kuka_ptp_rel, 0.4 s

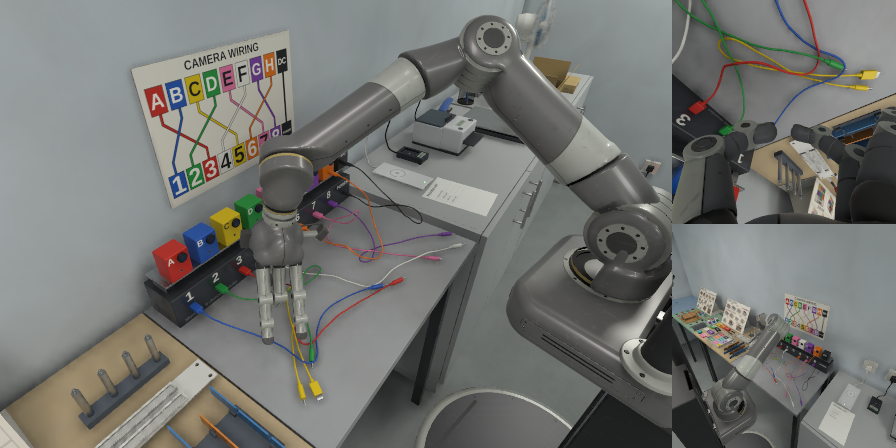R joints -2 52 62 94 -68 63 -99, 500 455 970, 5 20 -98, -93 35 3, 16, tips 0 -21 158, 30 123 158, 0 19 160, -30 122 160. Torso joints 773. Base. Camera 1 725 1558, 59 -54 -60, -67 -75 1

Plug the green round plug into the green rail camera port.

PTP_REL {A1 1.94, A2 2.23, A3 3.89, A4 3.11, A5 -0.34, A6 5.09, A7 -33.08}
GRIP(16.5)
